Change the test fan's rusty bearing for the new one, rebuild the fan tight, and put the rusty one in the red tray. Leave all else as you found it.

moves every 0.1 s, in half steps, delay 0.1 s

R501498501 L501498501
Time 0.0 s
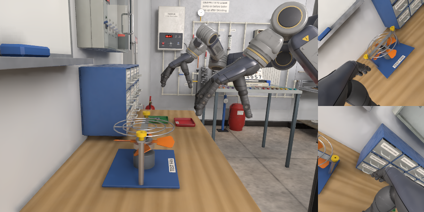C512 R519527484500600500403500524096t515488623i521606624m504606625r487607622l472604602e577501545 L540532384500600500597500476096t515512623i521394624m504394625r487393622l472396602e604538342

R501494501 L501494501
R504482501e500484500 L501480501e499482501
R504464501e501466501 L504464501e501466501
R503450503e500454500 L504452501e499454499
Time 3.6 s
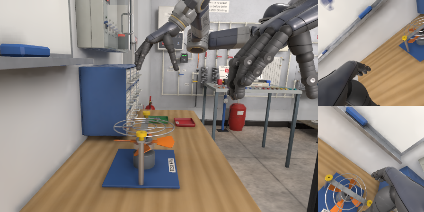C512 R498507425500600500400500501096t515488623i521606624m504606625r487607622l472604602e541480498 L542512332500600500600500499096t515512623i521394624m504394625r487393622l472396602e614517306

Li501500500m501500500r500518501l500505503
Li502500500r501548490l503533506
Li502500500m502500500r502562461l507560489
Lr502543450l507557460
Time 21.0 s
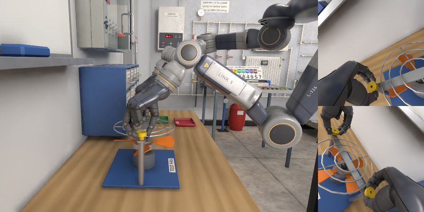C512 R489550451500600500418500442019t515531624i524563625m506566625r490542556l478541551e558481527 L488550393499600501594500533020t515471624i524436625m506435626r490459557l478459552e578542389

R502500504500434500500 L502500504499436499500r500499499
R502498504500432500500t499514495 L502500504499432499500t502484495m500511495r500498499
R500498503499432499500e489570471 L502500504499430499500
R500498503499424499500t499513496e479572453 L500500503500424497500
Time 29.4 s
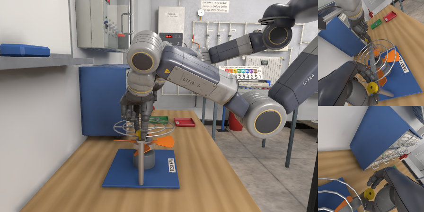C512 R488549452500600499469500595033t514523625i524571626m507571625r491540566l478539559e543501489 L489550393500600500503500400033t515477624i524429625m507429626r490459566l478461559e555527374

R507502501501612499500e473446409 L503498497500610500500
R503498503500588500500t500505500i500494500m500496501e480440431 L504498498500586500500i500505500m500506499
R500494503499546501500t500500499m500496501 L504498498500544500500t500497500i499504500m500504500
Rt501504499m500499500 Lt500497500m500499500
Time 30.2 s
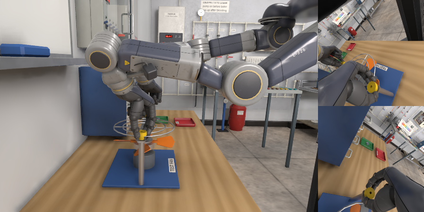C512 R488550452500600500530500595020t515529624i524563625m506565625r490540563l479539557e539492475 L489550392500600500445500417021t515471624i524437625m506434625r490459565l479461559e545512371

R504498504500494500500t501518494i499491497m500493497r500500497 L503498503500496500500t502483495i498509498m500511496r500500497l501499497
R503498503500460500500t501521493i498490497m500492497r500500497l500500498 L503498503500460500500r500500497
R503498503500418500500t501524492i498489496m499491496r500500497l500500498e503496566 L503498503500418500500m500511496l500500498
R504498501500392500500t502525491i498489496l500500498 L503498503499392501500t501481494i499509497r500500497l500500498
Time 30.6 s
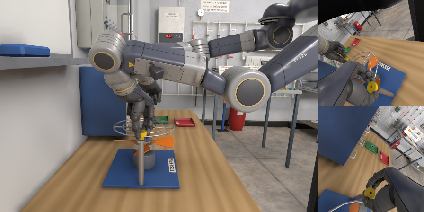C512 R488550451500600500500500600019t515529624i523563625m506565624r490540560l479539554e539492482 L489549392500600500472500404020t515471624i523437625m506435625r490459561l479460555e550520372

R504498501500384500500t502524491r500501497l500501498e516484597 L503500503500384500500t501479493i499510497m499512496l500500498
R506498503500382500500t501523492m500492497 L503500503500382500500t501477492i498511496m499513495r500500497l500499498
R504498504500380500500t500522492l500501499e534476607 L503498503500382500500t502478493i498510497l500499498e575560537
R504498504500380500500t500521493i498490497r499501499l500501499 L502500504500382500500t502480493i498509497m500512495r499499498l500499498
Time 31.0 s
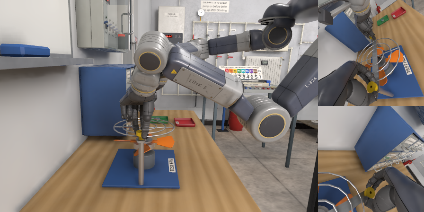C512 R488550451500600500424500565019t516530624i524563625m506565624r491541557l479540552e544488504 L489549393500600500556500417019t515471624i524438625m505435625r491459558l479459553e566536378

R504498504500380500500t499521493m500493497e554478603 L500500503500382500500t502481494l500499498
R504498504500390500500t499520493r499501499l500501499 L501498501500392500500t502483495i499508498m500511496r500499499
R504498504500404500500r500502499e544480564 L501498501500404500500m500510496r500499499
R504498504500414500500e534472546 L501500501500414500500t501485496i499507498
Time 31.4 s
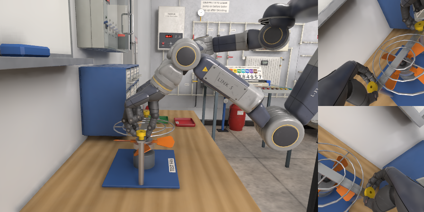C512 R489550451501600500401501489019t516530624i523564625m506566624r490542556l478542551e554484522 L489549393500600500599500483020t515471624i524438625m506435625r490458557l478458551e577542385

R504498504499422501500e526476533 L501500501500424500500t501486496m500509497r500499499
R503498503499430501500 L501500501500432500500t501489497i499505498m500507497
R502498504499434501500t500520493i499487496m500490496 L501500501500434497500t501488497m500508497
R502498504499436501500 L501500501501434499500
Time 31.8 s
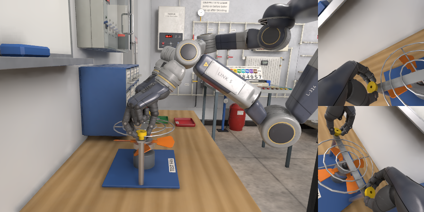C512 R489549451500600500420500439019t515531624i524564625m506566625r490543556l478542551e559482527 L488549393500600500593500536020t515471624i524437625m506434625r490458556l478458551e577541390

R502498504500434500500 L501498501500434500500t501486496i498507498m500510497
R501498501500432500500e497562483 L503498500499434499500t502483495i498508498m500511496
R501498501500430500500e488566469 L503500500500432500500
R500498503500420500500e474564448 L503500500501420499500t502484495
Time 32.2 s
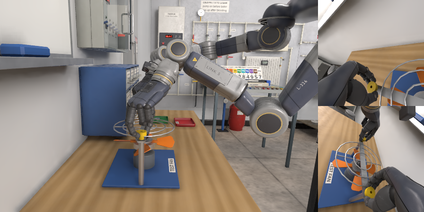C512 R489549452500600500459500409019t515531624i524563625m506566624r490543556l478542551e558493524 L488549393499600500564501577020t515471624i524437625m506434626r490458556l478458551e573536396

R502498504500404500500t500519494i498489496 L503500500501404499500
R503498503500396500500 L503500500501396499500t501486496i499508498m500510496
R501498501500398500500 L503500500501398499500
R501498501501410499500t501514496i498492498m500493498 L503500500501410499500t500490498i499505499m500507498
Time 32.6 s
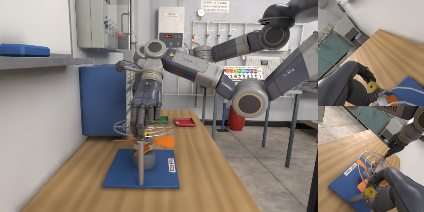C512 R489549452500600500531500405019t513531624i524563625m506567624r490543556l478542551e547496507 L488549393499600500496500600020t515471624i524437626m507434625r490458556l478458551e561521404

R503498500500448500500t501504499i500498500m500498500 L503500500501450499500t500497499i499501499m500502499
R503498500500496500500t501499500i500501500m500501500 L504500501501498499500t500501500i500499500m500499500
R503498500501548501500t500499500i500503500m500503500e524510553 L504500504501548499500t501502500i500497500m500498500
R504500501501586501500t500498500i500504500m500504500 L503500503501584499500t501503500i500497500m500497500
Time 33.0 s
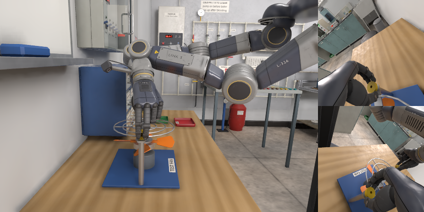C512 R489549452500600500538500407023t514529624i524565625m506569625r490543556l478542551e546495504 L488549393500600500489500599024t515472624i524435626m507432626r490458556l478458551e560519404

R506498500500602500500t500497500i500504500m500503500e562526594 L503500503501602501500t500504500i500495500m500496500r500500501
R503498497500604500500t500497500 L503498500501604501500i500494500r500502503l500501501
R500498494499598501500i500502500e550500564 L501498499499598501500t500502500r500502506l501502505
R500498494499588501500 L503498497499586501500i500498499r500501504l500502504
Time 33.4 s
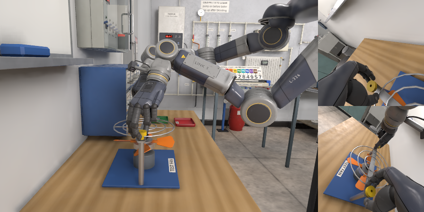C512 R489550452500600501465501406029t514526624i525569625m506572625r490543556l478542551e558498522 L488549393500600500560500580033t515476624i524428626m507428626r490459559l478459553e572535397

R501498496499580501500i500500499m500499500 L504500498500578500500i500501500m500501500r500500503l500501506
R503498497499576501500t500498500i500501500m500498500r500500501l500500501e512488517 L503500497500576500500t500501500r500500502l500501504
R503498497497576500500t501498500r500499502 L503498497500574500500l501501504
R501498496499576499500t501498500r500500503l500498504 L503498497500574500500r500500502
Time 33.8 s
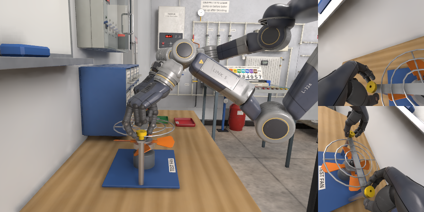C512 R489550452500600500419500441031t514525624i525570625m506570625r490542557l478542552e561495527 L488549393500600500594500534033t515477624i524429626m507429626r490459563l479461559e577541390

R500498497500578500500i499500500r500499504l500499503 L503500497500576500500r500500502
R500498497500586500500t501499500m500501500l501498505 L503500497500584500500r500500502
R500498497500592500500r500499502l501499504e460512449 L504500498501592501500r500500502
R499498499500602500500r500500502l501499504 L504500498501602501500
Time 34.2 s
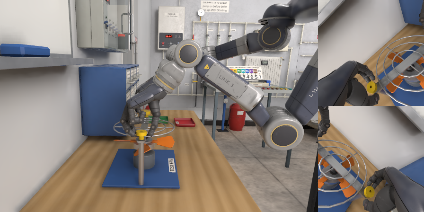C512 R489549452500600499400500499032t515523624i524571625m506571625r490541561l478539557e556497520 L489549393500600500596500472033t515477624i524429626m507429626r490460565l479461560e576542384

R497498500501614501500r500500502e444512408 L503498497500612500500e446470476
R499500499501620499500r500500502 L501498499500618500500
R500500500501620499500r500500502e450510384 L501498499500620500500
R503500500501620499500r500500502 L503498497500618500500
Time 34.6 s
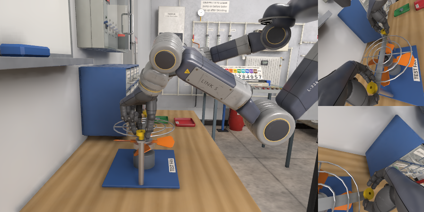C512 R488549452499600499434500576033t515523624i524571625m506571625r490541564l479539559e545500500 L489550393500600499542499409033t515477624i524429626m507429626r490460566l479461560e563534378

R503498500501620499500i500499500m500499500r500499502e471502388 L503498497501618501500t500499501i500503500m500503500
R507502501500616497500t500504500i500495500m500495500r500499502e474478399 L501498499501616501500t500496501i500506500m500506500
R506502503501610499500e476444412 L503498500500610500500t500495500i500506500
R503498503500578500500i500495500m500495500e483448437 L503498500500576500500t500494500i500505500m500504500
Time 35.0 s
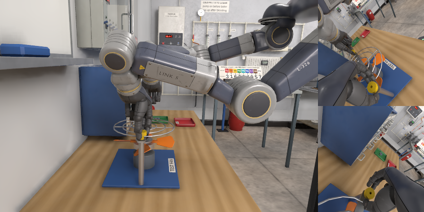C512 R488550452500600500515500599027t515525624i524567625m506567625r490540566l479539559e539495479 L489549393500600500458500409025t515474625i524434626m507434626r490460566l479461560e547516372

Rt501500500i499500500m500501500 Lt501491498i499504499m500504498r500500499l500500499
R503496503500474500500t501507499i499498499m500498499r500500499l500500499 L504500501500476500500t501482495i498509497m499509496r500500497l500500498
R503498500500426500500t502517495i499493498m500493497r500500497l500500498 L504500501499426501500t502476491i498512495m499512494l501500497
R503498500500398500500t502528490i499486496m499486495l501500497e507490580 L504498501500398500500t501485496i499507498m500508497r500500497
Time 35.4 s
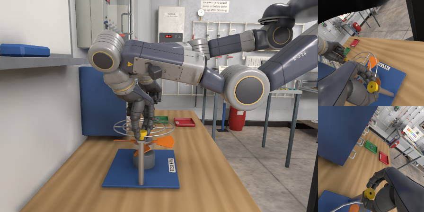C512 R488549451500600500504500600021t517528624i523564625m506565624r490540565l479539558e539492481 L489550392500600500469500405020t515471624i524436625m506435625r491460563l479461558e549519372

R504498501500386500500t501525491r500500497 L504498504500386500500t502487496r499500497l501499497
R506498503500382500500t500525491r500500497l501501497e521480600 L504498504500382500500t503483495i498509498m500509497
R506498503500380500500r500500497 L504498504500382500500t503482494i498509497r500500497l500500498
R506498503500380500500r500500497l500500498e541476605 L503498503500382500500r500499497l500500498
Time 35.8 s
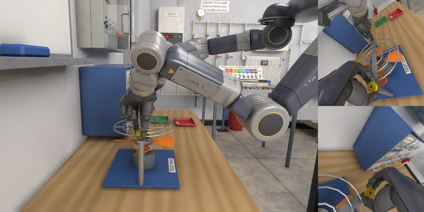C512 R488549451500600500426500567019t518529624i524562625m505564624r490540561l479540555e544488503 L489549393500600500552500415020t514471624i524436625m506435625r490460560l479461555e565536377

R506498503500380500500t499524492r500500497l500500498 L503498503500380500500t504484495i499508497l500500498
R506498503500388500500t499522493i498490497m500490496l500500498e554484589 L502498504500386500500t504485496r500499498l500499498
R504498504499400501500t498519493i498491497r500501498l500501498e549482571 L502498504500402500500r500499498l500499498
R504500504499410499500t498517494m501491496e538472553 L502498504499412501500t503484495
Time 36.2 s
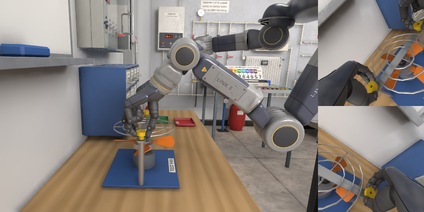C512 R489549451500600500400500491019t518530624i523563625m505565625r491540558l479540552e554483521 L489549393500600501598500481020t514471624i524436625m506435625r490459557l479460552e577542384

R504500504500420500500t498516495i499491497r499501498l500501499 L502498504499420501500l500499499e509496534
R504498504500430500500t498515495r499501499l500501499 L502498504499430499500r499499499l500499499
R503500506499434501500t499517494i499490497m499488496 L500498503499436499500i498509497m500510496
R502498504497436500500t499518494i498489497r500502499 L502498504499436499500t503483495
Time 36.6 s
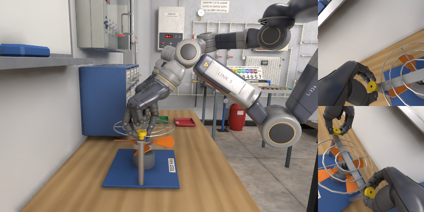C512 R489549451500600501420500440019t516531623i524564625m507566625r490542557l478541551e558481527 L488549393500600501594500535020t514471624i524436625m506435625r490458556l478459551e578541390

R502498504499434499500t500519493i498489496m499487495 L502498504499434499500
R500498503500430500500t500520493i498488496m500486495 L500498503500432500500t503482494i498510497m500510496
R500498503500430500500e489570471 L500498503500430500500
R502498504500422500500e477572451 L500498503499422499500
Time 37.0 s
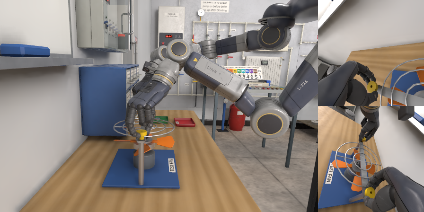C512 R489549452500600500459500409019t516531624i523563625m507565625r490543556l478541551e558492524 L488549393499600501564500577020t514471624i524436625m506435625r490457556l478459551e573536396

R502500504500406500500 L500498503500408497500t504481494
R502500504500396500500t500518494i499489497m499487495 L500498500501398499500m500511496
R500500503501396499500 L500498500500396500500
R500500503501406499500 L500498500499406499500
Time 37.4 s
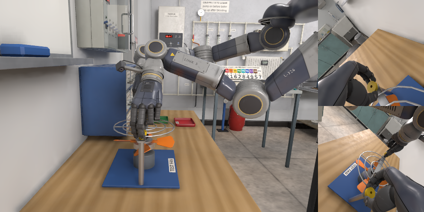C512 R489549452499600500530500405019t516531624i524563625m506566625r490543556l478541551e547496507 L488549393499600500497500600020t514471624i524436625m506435625r490457556l478459551e561522404

R501498501500444500500t500516495i498491497m500489496 L501498501500444500500
R501498501500482500500t500515495
Rt500512497i499494498m500492497 L501498501501498499500
Rt500514496i499493498m500491497 L501498501
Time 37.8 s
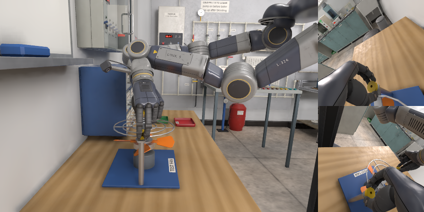C512 R489549452500600499553499415019t516530624i523563625m506565625r490543556l478541551e543493498 L488549393499600500472500596020t515471624i524436625m506435625r490457556l478459551e556515404

R501500501t500515495m500490496
Rt500511497i499495498m500493497 L501498501500502500500t502487496i499507498m500507497
R501500501501504501500t500503499i500498499m500498499 L501498501500504500500t501496499i500502499m500502499
R501500501500516500500t500499500i500501500m500501500 L501498501500516500500t500501500i500499500m500499500
